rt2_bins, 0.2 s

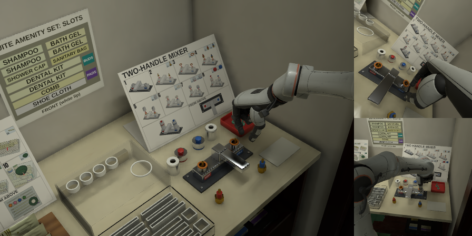R 576 -135 124, 1 0 -100, 100 1 1, 10, tips 21 44 177, 22 89 178, 9 62 105, -14 57 94, -30 55 85. Base. Camera -11 595 964, 61 -47 -64, -64 -76 -6

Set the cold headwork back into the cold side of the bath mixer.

0 96 122 124 128 128 128 212 128 125 128 128 131 128 128 128 128 128 128 128 128 128 128 128 128 128
